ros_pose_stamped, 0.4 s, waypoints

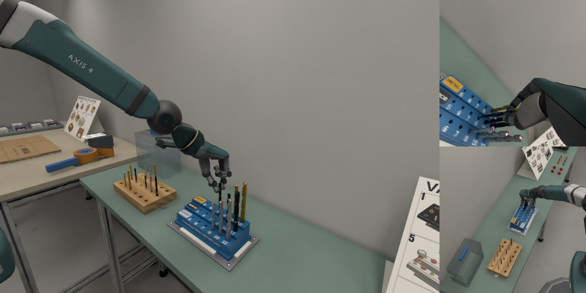R 472 -399 171, -5 -27 -96, 89 -44 7, 0, tips 16 37 124, 16 56 125, 6 44 65. Base. Camera 15 -613 460, 85 40 -33, 43 -90 2
pose: {position: {x: 0.4724, y: -0.3995, z: 0.1708}, orientation: {x: 0.845, y: 0.517, z: -0.093, w: 0.101}}
gripper: {position: 0.0000}
thumb: {thumb_x: 0.0161, thumb_y: 0.0369, thumb_z: 0.1241}
index: {index_x: 0.0165, index_y: 0.0556, index_z: 0.1255}
middle: {middle_x: 0.0063, middle_y: 0.0441, middle_z: 0.0652}
base: {forward: 0.0000, left: 0.0000, turn_left: 0.000}

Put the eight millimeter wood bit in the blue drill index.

pose: {position: {x: 0.4717, y: -0.4005, z: 0.1572}, orientation: {x: 0.844, y: 0.518, z: -0.092, w: 0.101}}
thumb: {thumb_x: 0.0171, thumb_y: 0.0422, thumb_z: 0.1221}
index: {index_x: 0.0175, index_y: 0.0506, index_z: 0.1231}
middle: {middle_x: 0.0062, middle_y: 0.0441, middle_z: 0.0650}
base: {forward: 0.0002, left: 0.0000, turn_left: 0.000}
